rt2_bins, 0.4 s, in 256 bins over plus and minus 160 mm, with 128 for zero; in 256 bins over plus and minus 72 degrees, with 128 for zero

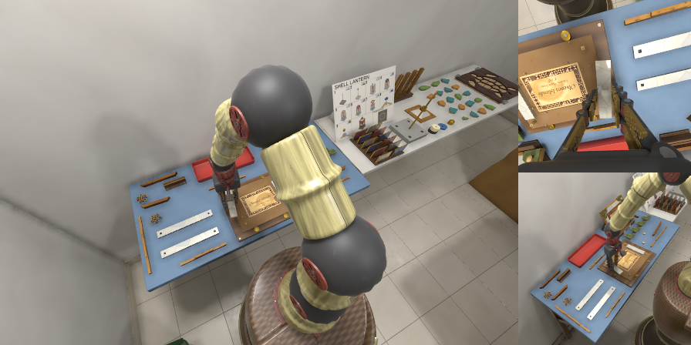R 475 26 82, 1 1 -100, 28 96 1, 27. Base. Camera 39 154 899, 50 -30 -81, -52 -86 0

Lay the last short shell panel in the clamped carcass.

0 116 117 115 128 128 142 254 128 128 128
